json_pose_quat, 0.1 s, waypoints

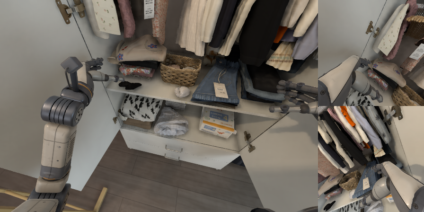R 343 -369 1061, 67 66 -35, 72 -69 9, 96, tips 15 -12 123, 21 106 124, 4 106 125, -13 107 122, -28 104 102. L 517 135 1060, 71 -60 -37, -70 -69 -21, 96, tips 15 12 123, 21 -106 124, 4 -106 125, -13 -107 122, -28 -104 102. Camera 117 -6 1312, 65 -5 -76, -8 -100 0
{"right": {"position": [0.343, -0.369, 1.061], "rotation": [0.192, -0.745, -0.344, -0.538], "gripper": 0.096, "thumb": [0.015, -0.012, 0.123], "index": [0.021, 0.106, 0.124], "middle": [0.004, 0.106, 0.125], "ring": [-0.013, 0.107, 0.122], "little": [-0.028, 0.104, 0.102]}, "left": {"position": [0.517, 0.135, 1.060], "rotation": [0.132, 0.738, -0.374, 0.546], "gripper": 0.096, "thumb": [0.015, 0.012, 0.123], "index": [0.021, -0.106, 0.124], "middle": [0.004, -0.106, 0.125], "ring": [-0.013, -0.107, 0.122], "little": [-0.028, -0.104, 0.102]}}

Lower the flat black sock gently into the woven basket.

{"right": {"position": [0.343, -0.369, 1.030]}, "left": {"position": [0.517, 0.135, 1.029]}}
